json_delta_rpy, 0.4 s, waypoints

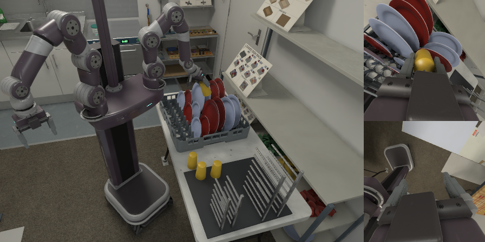R 126 -446 439, 0 -1 -100, 0 -100 1, 94. L 184 490 315, 21 58 -79, 97 0 26, 49. Base. Camera 955 -538 1083, -52 56 -65, 72 70 3

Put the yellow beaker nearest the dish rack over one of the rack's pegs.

{"right": {"position": {"x": -0.1, "y": 0.3, "z": 0.2}}, "left": {"position": {"x": -153.3, "y": -21.3, "z": -42.4}, "rotation": {"roll": -14.6, "pitch": 8.4, "yaw": 23.1}, "grip": 0.42}, "base": {"forward": 0.0, "left": -0.1, "turn_left": 0.0}}
